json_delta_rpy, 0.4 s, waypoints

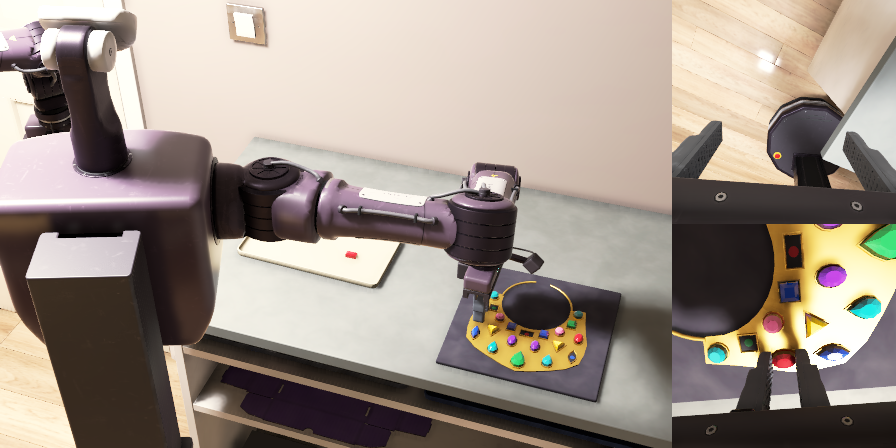R 253 -570 30, 0 0 -100, -93 36 0, 20. L 477 193 201, 0 0 -100, 0 -100 0, 110. Base. Camera -1090 -348 1320, 78 2 -63, 0 -100 -3

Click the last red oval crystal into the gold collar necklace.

{"right": {"position": {"x": 0.0, "y": 0.0, "z": -2.0}, "rotation": {"roll": 0.2, "pitch": 0.0, "yaw": 0.4}, "grip": 0.32}, "left": {"position": {"x": 0.8, "y": 0.9, "z": -0.6}, "rotation": {"roll": -0.1, "pitch": 0.0, "yaw": 0.0}}, "base": {"forward": -0.4, "left": -0.1, "turn_left": 0.0}}
